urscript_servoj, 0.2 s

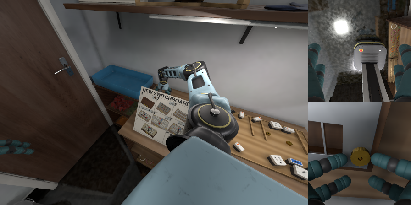R joints 86 72 -119 52 -73 60 141, 424 -647 41, 2 -8 -100, 96 28 0, 28, tips 18 -22 108, 19 22 108, -19 20 108, -19 -20 108. L joints 118 30 -115 84 -65 83 -42, 523 141 271, 0 0 -100, 0 -100 0, 112, tips 19 66 131, 19 -66 131, -19 -66 131, -19 66 131. Torso joints 704. Base. Head -54 46. Camera 101 -68 625, 40 -57 -72, -81 -58 0
servoj([1.4961, 1.2583, -2.0824, 0.9102, -1.2755, 1.0511, 2.4639]) # right
rq_move(191) # right
set_thumb([0.018, -0.022, 0.108]) # right
set_index([0.019, 0.022, 0.108]) # right
set_middle([-0.019, 0.020, 0.108]) # right
set_ring([-0.019, -0.020, 0.108]) # right
servoj([2.0513, 0.5196, -2.0026, 1.4712, -1.1398, 1.4484, -0.7366]) # left
rq_move(0) # left
set_thumb([0.019, 0.066, 0.131]) # left
set_index([0.019, -0.066, 0.131]) # left
set_middle([-0.019, -0.066, 0.131]) # left
set_ring([-0.019, 0.066, 0.131]) # left
set_torso([0.704])
set_base([0.000, 0.000, 0.0000])
set_head([-0.9490, 0.7994])

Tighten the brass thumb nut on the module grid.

servoj([1.4577, 1.2633, -2.0178, 0.9139, -1.2593, 1.0297, 1.8060]) # right
rq_move(181) # right
set_thumb([0.018, -0.024, 0.109]) # right
set_index([0.019, 0.024, 0.109]) # right
set_middle([-0.019, 0.022, 0.109]) # right
set_ring([-0.019, -0.022, 0.109]) # right
servoj([2.0517, 0.5217, -2.0030, 1.4732, -1.1402, 1.4478, -0.7367]) # left
set_base([0.000, 0.000, 0.0003])
set_head([-0.9463, 0.7989])
